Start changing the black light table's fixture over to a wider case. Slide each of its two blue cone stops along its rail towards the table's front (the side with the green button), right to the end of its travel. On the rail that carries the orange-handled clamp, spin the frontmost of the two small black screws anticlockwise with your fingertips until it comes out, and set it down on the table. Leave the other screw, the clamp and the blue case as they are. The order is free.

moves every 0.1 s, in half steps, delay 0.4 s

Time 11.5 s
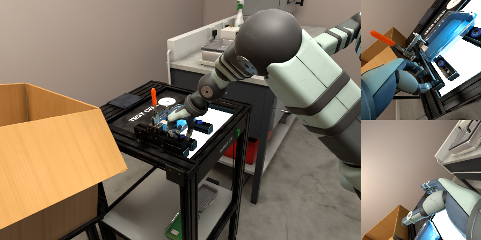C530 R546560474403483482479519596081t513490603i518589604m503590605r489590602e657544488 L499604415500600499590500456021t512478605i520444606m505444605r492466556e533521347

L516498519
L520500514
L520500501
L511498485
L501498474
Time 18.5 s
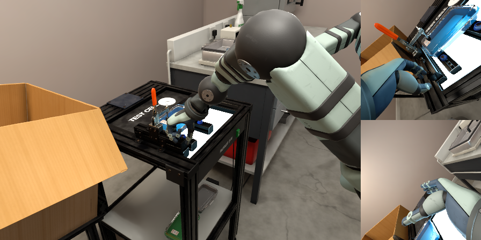C530 R546560473403483482479519596081t513490603i518589604m503590605r489590602e657544488 L498604411500600500590500456021t512478605i520444606m505445605r492466556e532520342

L511498485
L500498473
L492500470
L490502469m499504499e486508473
L490500471m500505499e486508473
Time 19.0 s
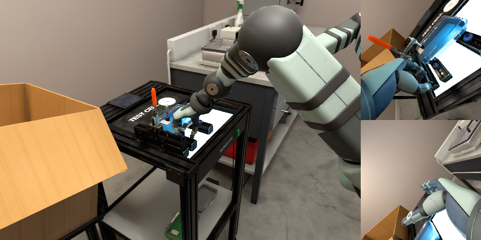C530 R546560474403483482479519596081t513490603i518589604m503590605r489590602e657544488 L503604418500600499590500456021t512478605i520445605m505444605r492466556e535520349

L485500471m500502500
L483498490i499505499
L484498510m500499500
L494500522
L506502525
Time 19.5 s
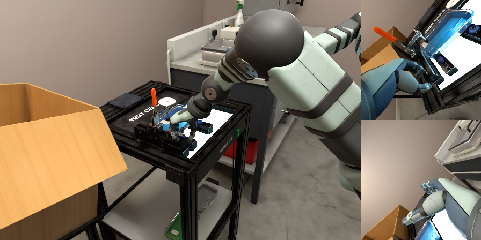C530 R546560474403483482479519596081t513490603i518589604m503590605r489590602e657544488 L500604411500600500590500456023t512478605i520441606m505445605r492466556e533520343

L508500515
hold
hold
hold
L501500498t500498500i500501500m500502500
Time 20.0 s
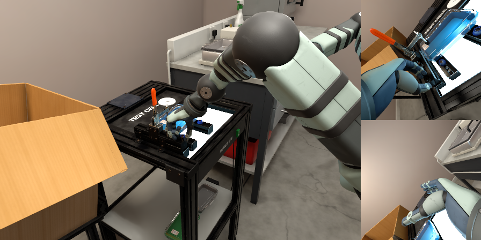C530 R546560474403483482479519596081t513490603i518589604m503590605r489590602e657544488 L499604415500600499590500456021t512478605i520445605m505444605r492466556e532521345

L501502498t500495500i500505500m500505500
Lt500494500
Lt500495500i500505500m500505500
Lt500495500i500505500m500505500
Lt500495500i500505500m500505500
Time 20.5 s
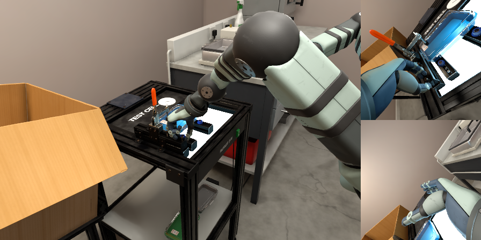C530 R546560474403483482479519596081t513490603i518589604m503590605r489590602e657544488 L499604415500600499590500456019t512477605i520445605m505445605r492466556e532521346

Lt500495500i500505500m500505500
L501500498500496500500t500494500i500506500m500505500
L501500498500482500500t500498499i500502499m500501499
L501500498500466500500t501494498i499503498m500501499r500500499
L501500498500452500500t502493497i498503498r500500497
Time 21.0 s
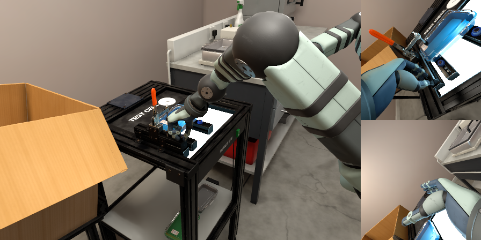C530 R546560474403483482479519596081t513490603i518589604m503590605r489590602e657544488 L499605415500600499590500456005t512469605i520452606m505453605r492466556e532521346

L501498498500446500500i498505498m500502499
L502496496500460500500
L500492496500478500500r500500498
L500488496500490500500t501496499i499505499m500501500
L502482496500500500500r500499498
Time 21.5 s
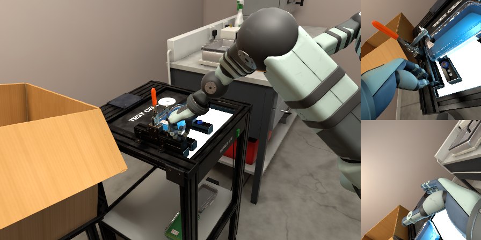C530 R546560474403483482479519596081t513490603i518589604m503590605r489590602e657544488 L499605415500600500598500482000t512467604i520453606m505455605r492466554e535521353

L501476498499516502500
L501476498499528502500i499505498
L502484496502522501500
L500494496
hold
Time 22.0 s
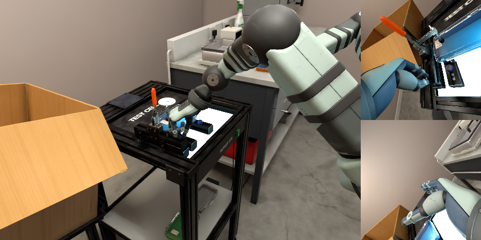C530 R546560474403483482479519596081t513490603i518589604m503590605r489590602e657544488 L499602415500600500600500496000t512467604i520453606m505456605r492466551e538521359

hold
hold
hold
L506498501499508502500
L513498506499518502500
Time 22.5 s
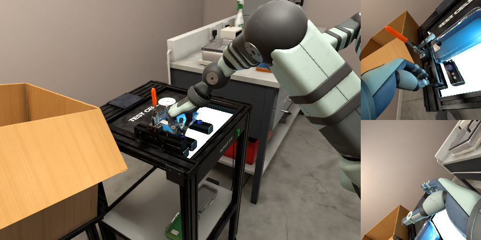C530 R546560474403483482479519596081t513490603i518589604m503590605r489590602e657544488 L499599415500600500599500484000t512468605i520454606m505456605r492465550e538519354

L517498510500528504500
L520498514502536505500
L522498515502538505500
L520498514502536505500e487504481
L520500518502536505500e486508482
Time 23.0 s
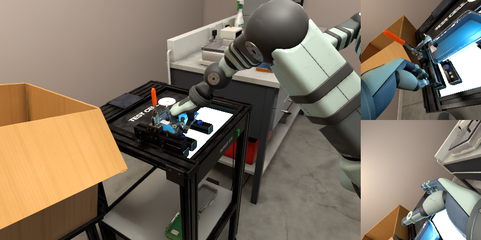C530 R546560474403483482479519596081t513490603i518589604m503590605r489590602e657544488 L501599416499600499597501475000t512468605i520454606m505456605r492465550e538518353

L519502520500536504500e487508485
L519504520499538506500
L520506523501538507500t503495499
L517508524502536505500
L517508526502536505500
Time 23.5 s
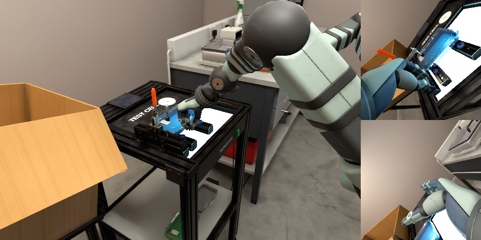C530 R546560474403483482479519596081t513490603i518589604m503590605r489590602e657544488 L506599421493600502582506444000t512468605i520454606m505456605r492465550e536518348

L517510526500536504500
L517510526500538504500
L516510523502536505500
L515512520502536505500
L510516516502538505500
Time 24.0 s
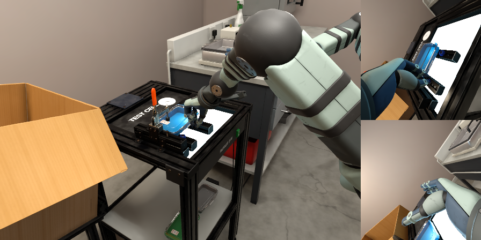C530 R546560474403483482479519596081t513490603i518589604m503590605r489590602e657544488 L510601429489599505558510419000t513468605i520453606m505456605r492465550e533521346

L507524514502538505500
L502532510502536505500
L500538504500536504500
L497540501501536507500
L498538499501534507500
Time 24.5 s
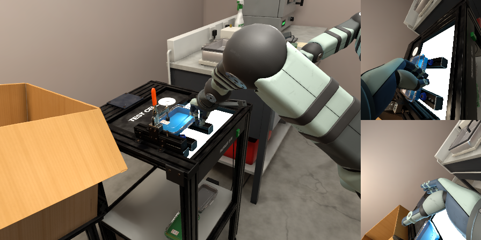C530 R546560474403483482479519596081t513490603i518589604m503590605r489590602e657544488 L514605435486599509526513404000t513468605i520453606m505456605r492465550e529525345

L498530499501522503500
L501524498
L501516498
L501510498t501495499e493514501
L499506497
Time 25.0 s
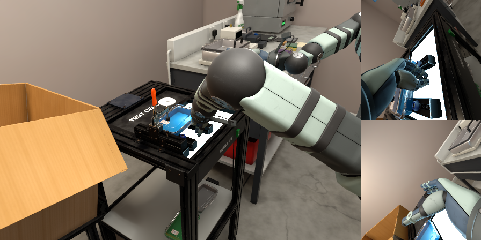C530 R546560474403483482479519596081t513490603i518589604m503590605r489590602e657544488 L513616437484598514494513401000t513468605i520453606m505456605r492465550e523533345

hold
hold
Lt501494498i499505498
Lt501495499i499504499
L501500498t500499500i500501500
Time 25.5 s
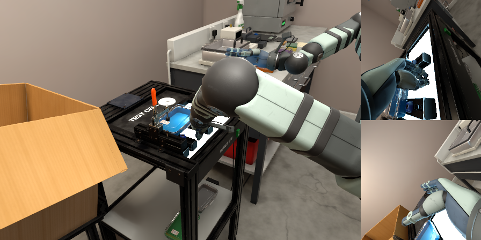C530 R546560474403483482479519596081t513490603i518589604m503590605r489590602e657544488 L513619437485598515492513401000t513468605i520453606m505456605r492465550e521537346

Lt500501500i500499500m500499500
hold
L501500498500498500500t500501500i500499500m500498500
Lt500502500i500499500m500498500
Lt500504500i499497500m500496500
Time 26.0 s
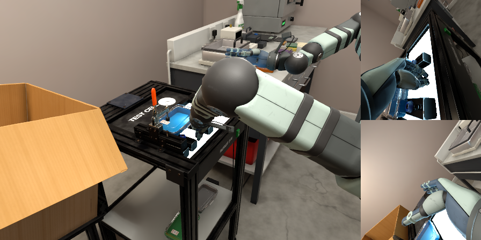C530 R546560474403483482479519596081t513490603i518589604m503590605r489590602e657544488 L513619437485598514492513401001t512468605i521453606m505456605r492465550e521537346

Lt500506499i499494499m500493500r500500501
Lt500507500i500494500m500492501r500501503
L501494498t500505500i500496500r500501504
L501484498502500501500t501502500
L504462495508488502500r500500502
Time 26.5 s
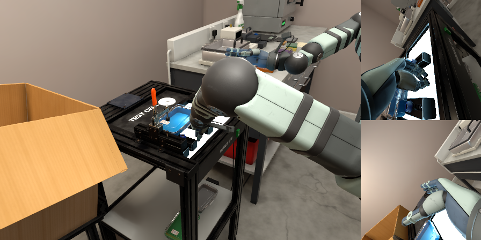C530 R546560474403483482479519596081t513490603i518589604m503590605r489590602e657544488 L513619437485598514493513401007t512471605i520450606m505453604r492465550e521537346

L507444495514474502500m500499500
L506446501519468502500r500500501
L505460507519466502500
L505476513519466502500
L506488516518466504500
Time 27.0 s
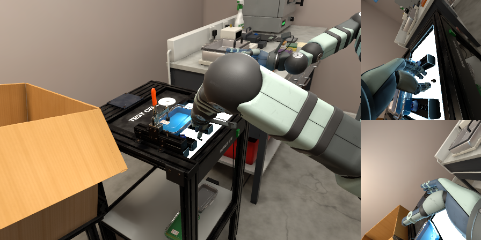C530 R546560474403483482479519596081t513490603i518589604m503590605r489590602e657544488 L513614437483597517499517401018t513476605i520445606m505446605r492466555e522535344

L507494519518466504500
L506496520519468502500
L506498520519468502500e511510556
L505500522519466502500e515514565
L505498522520466505500e523516573
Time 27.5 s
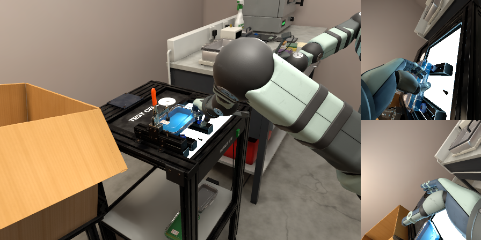C530 R546560474403483482479519596081t513490603i518589604m503590605r489590602e657544488 L514606440474593527529534411018t513476605i520445606m505445605r492466555e526530345

L505498522520466505500
L505498522519466502500
L504498520517468501500
L503496512513480502500
L502498505505492503500
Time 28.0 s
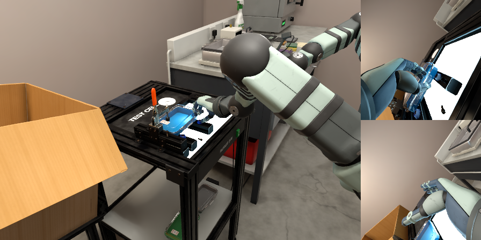C530 R546560474403483482479519596081t513490603i518589604m503590605r489590602e657544488 L515605447462586534552550431018t513476605i520445606m505445605r492466555e530531361

hold
hold
hold
hold
hold
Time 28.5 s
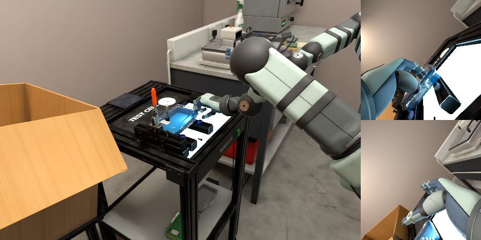C530 R546560474403483482479519596081t513490603i518589604m503590605r489590602e657544488 L516605451454582535562557447018t513476605i520445606m505445605r492466555e537537376

Lt512495500i501489501m500496501r500500501
Lt532481493i502469498m500476504r500501513
Lt541465480i502449487m500449497r497479540
Lt531454467i501451480m499439485r494436540
Lt504452462i500467480m498450477r494417516
Lt492468474i500484487r496430487
Lt493485487i500495496m499493494r500473487
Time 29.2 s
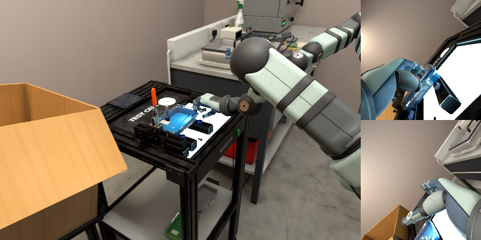C530 R546560474403483482479519596081t513490603i518589604m503590605r489590602e657544488 L516605451454582535562558447022t526471605i521434607m505439607r492467558e537537376

Lt497499500i498504505m499504504r500494495
Lt498512508i493531520m499536518r501521512
Lt490524511i491558522m500575505r503557510
Lt480534507i495563514m502580474r505578481
Lt472537496i499548502m502553457r505560460
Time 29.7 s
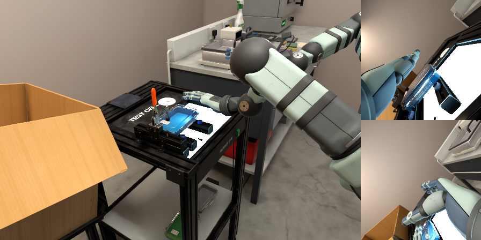C530 R546560474403483482479519596081t513490603i518589604m503590605r489590602e657544488 L516605451454582535562557447025t550415563i522383585m504373588r485383587e537537376

Lt480526494i501526497r503527459
Lt488515496i500510498
Lt496504498i500505499m500501496
L501500498t498501499r500500497
L492512503t499501499r500500499
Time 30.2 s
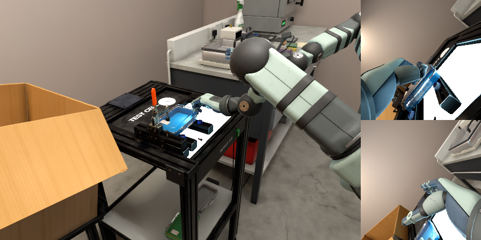C530 R546560474403483482479519596081t513490603i518589604m503590605r489590602e657544488 L516605451454582535562558447000t531447573i514448608m505460576r491462577e537537376

L485526508i500501500
L485528508t499501500
L489520504
L496516500
L498516499
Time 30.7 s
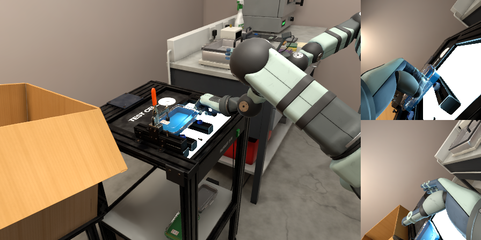C530 R546560474403483482479519596081t513490603i518589604m503590605r489590602e657544488 L515606452454582535562558447000t519462568i514459605m505464563r492466556e537537376

L501514498
L503514495
L509510491497500496500
L514510489493500492500
L518506486489500486500i500502499
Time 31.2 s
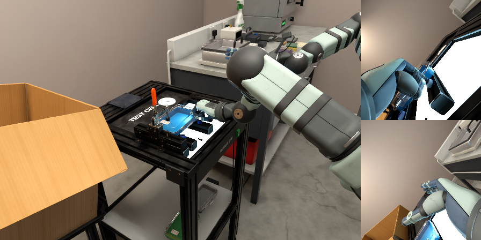C530 R546560474403483482479519596081t513490603i518589604m503590605r489590602e657544488 L513612454454582535562558447000t518463568i515461604m505464562r492466556e536541378

L523504484487500481500i501507498
L526502483485500480500i502511497
L526500483485502480500i503516496
L524500483488502483500i503518495
L523502484491500487500i503519495
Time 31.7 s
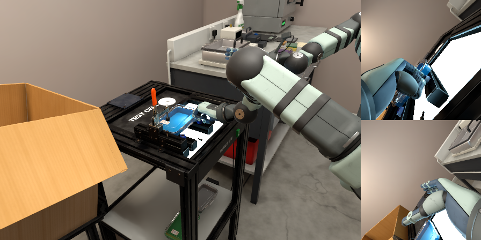C530 R546560474403483482479519596081t513490603i518589604m503590605r489590602e656544488 L515614452458585532565553445000t518463568i513450607m505464562r492466556e535541377

L519504487493500492500i502519494
L516504490i503519494
Li503518494
L510504494i503518494
hold
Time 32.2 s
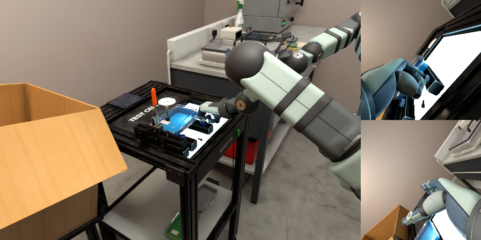C530 R546560474403483482479519596081t513490603i518589604m503590605r489590602e657544488 L519614449471593522572536441000t518463568i513449607m505464562r492466556e534537374

Li502518493
L509504495
L500500500
L488494506i504518493e489510495
L489482504503502504500i504518492
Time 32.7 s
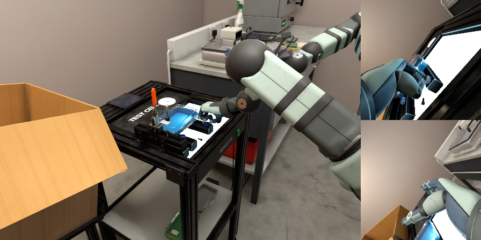C530 R546560474403483482479519596081t513490603i518589604m503590605r489590602e657544488 L520613448472594521572535440000t518463568i515453607m505464562r492466556e535537374

L492470494507502508500i503516493
L477464469511500514500
L456466444514498518500i501503499
L442482426516500519500i500498501
L436498421514500518500i499496502
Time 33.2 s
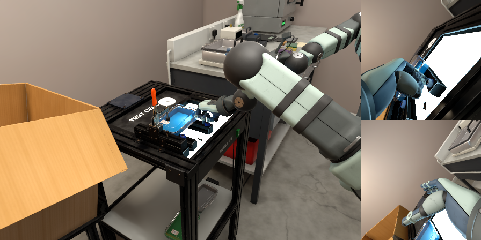C530 R546560474403483482479519596081t513490603i518589604m503590605r489590602e657544488 L518612450471593521572536440000t518463568i515464603m505464562r492466556e534537373

L442512432511500514500
L450520452507500508500i500498501
L466522475e476520466
L485520495502500501500i500498501
L496518500
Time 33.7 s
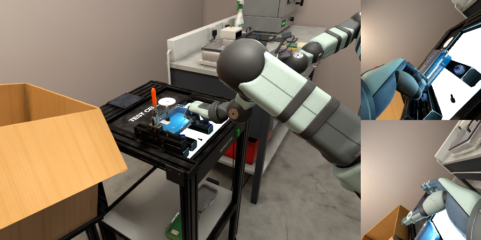C530 R546560474403483482479519596081t513490603i518589604m503590605r489590602e657544488 L505606436458585532565553445000t518464568i515465603m505464562r492466556e527534359

L500518500i499498501
L501514498i499497501
L504518497
L507516495495500496500i499498501
L513510491493500492500
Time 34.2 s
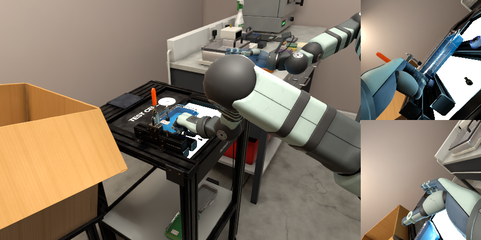C530 R546560474403483482479519596081t513490603i518589604m503590605r489590602e657544488 L497611430455582535563557447000t518463568i515462604m505464562r492466556e522537352

L519506487490500489500i500502499
L522504486486500482500i501506498
L525504485485500480500i502510497
L526502483485502480500i502515496
L526502483486502482500i503518496
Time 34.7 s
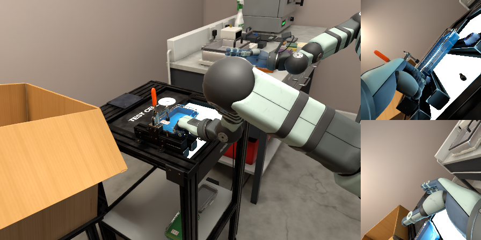C530 R546560474403483482479519596081t513490603i518589604m503590605r489590602e656544488 L498613429456583534564555446000t518463568i513454606m505464562r492466556e522538352

L523502484489500486500i503520495
L519504487493500492500i503520494
L516506490i503520494
L513506491i503518494
Li503518494
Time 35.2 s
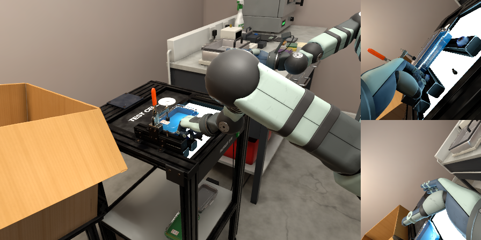C530 R546560474403483482479519596081t513490603i518589604m503590605r489590602e657544488 L503613426469592524571539441000t518463568i512446608m505464562r492466556e523534349

Li503518493
Li503519493
L509506495i503520492
L501502503
L493496510i501518493
